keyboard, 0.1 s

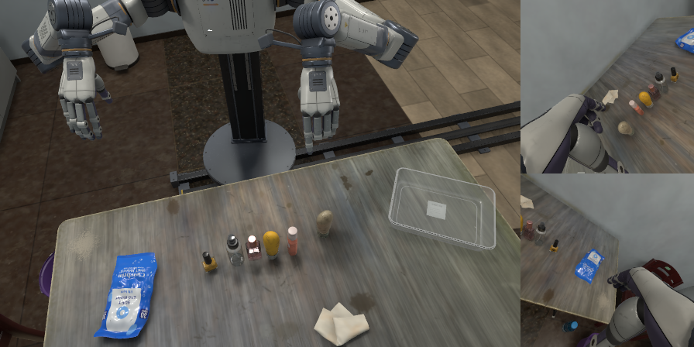R -406 580 621, 0 100 0, 0 0 -100, 96, tips 15 -12 123, 21 106 124, 4 106 125, -13 107 122, -28 104 102. L 73 590 562, 0 100 0, 0 0 100, 80, tips 15 12 123, 17 -106 124, 4 -60 108, -13 -62 113, -26 -77 109. Base. Camera 888, -5 80 60, 100 6 0

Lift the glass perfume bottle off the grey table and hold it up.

L> x8 ring -1 -1 -6 little 0 -2 -9
